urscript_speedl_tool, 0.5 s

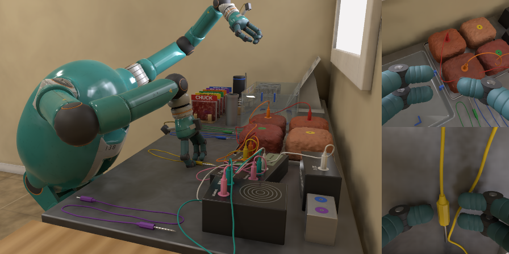R 13 343 867, 25 97 -4, 38 -6 92, 23, tips 0 -20 130, 12 20 131, -12 19 130. L 245 -3 1261, 49 67 -56, -75 0 -66, 22, tips 0 20 130, 12 -19 131, -12 -20 131. Base. Camera 346, 0 26 97, 100 1 0

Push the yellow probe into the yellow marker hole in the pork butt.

speedl(in_tool([0.004, -0.001, 0.001, 0.00, 0.00, 0.00]), a=5) # right
rq_move(235) # right
set_thumb([0.000, 0.014, 0.001]) # right
set_index([0.000, -0.017, 0.000]) # right
set_middle([0.000, -0.016, 0.000]) # right
speedl(in_tool([0.000, 0.000, 0.000, 0.00, 0.00, 0.00]), a=5) # left
rq_move(211) # left
set_thumb([0.000, 0.000, 0.000]) # left
set_index([0.000, 0.000, 0.000]) # left
set_middle([0.000, 0.000, 0.000]) # left
set_base([0.000, 0.000, 0.000])
